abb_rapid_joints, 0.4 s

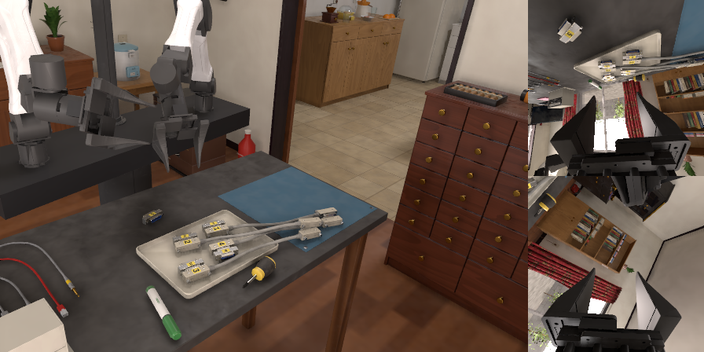R joints -13 -12 149 -46 51 62, 439 -248 294, 90 44 -1, -20 43 88, 70. L joints 56 32 89 15 110 17, 401 -119 146, 65 -35 -67, 49 87 3, 70. Camera 1087 -762 617, -51 73 -46, 79 60 8
T_ROB_R: MoveAbsJ [-13.2,-11.9,149.1,-46.4,50.9,61.6], vmax, fine, tool0;
T_ROB_R: g_MoveTo 69.7;
T_ROB_L: MoveAbsJ [55.8,32.4,88.6,14.9,110.0,17.3], vmax, fine, tool0;
T_ROB_L: g_MoveTo 70.0;

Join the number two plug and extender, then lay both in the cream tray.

T_ROB_L: MoveAbsJ [55.8,32.2,89.2,15.0,110.0,17.5], vmax, fine, tool0;
T_ROB_L: g_MoveTo 69.4;
